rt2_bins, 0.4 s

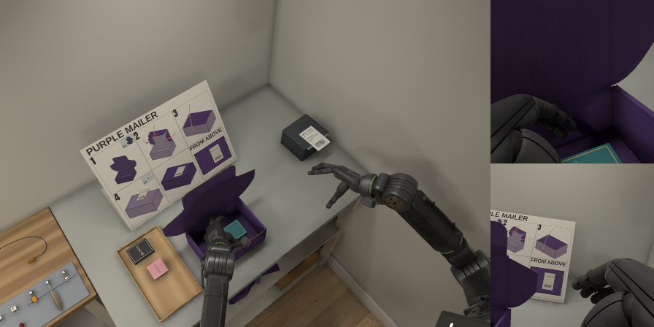R 533 -201 221, 26 59 -77, 96 -7 28, 81, tips 13 -10 103, 18 89 104, 3 90 105, -11 90 102, -24 88 86. L 615 32 51, 13 -55 -83, -99 -14 -7, 69, tips 12 1 105, 19 -80 106, 6 -81 106, -8 -34 57, -18 -32 50. Base. Camera 202 247 1101, 47 -30 -83, -50 -86 2

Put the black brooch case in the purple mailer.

0 128 128 128 128 128 128 0 128 128 128 128 128 128 128 128 128 128 128 128 128 128 128 119 176 165 137 106 128 52 128 124 128 128 129 128 128 130 127 128 128 127 128 128 129 128 128 128
